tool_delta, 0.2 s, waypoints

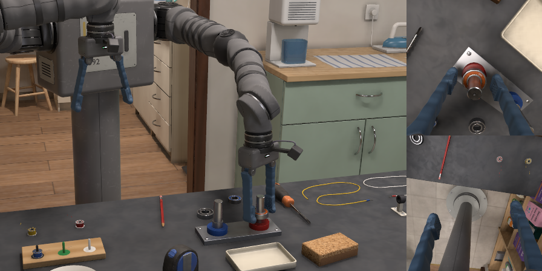R -235 400 1424, 0 100 0, -81 0 -59, 124. L 148 615 1289, 6 100 -5, -67 0 -74, 60. Camera 668, 1 32 95, 100 -3 0

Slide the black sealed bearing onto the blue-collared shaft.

L499501485
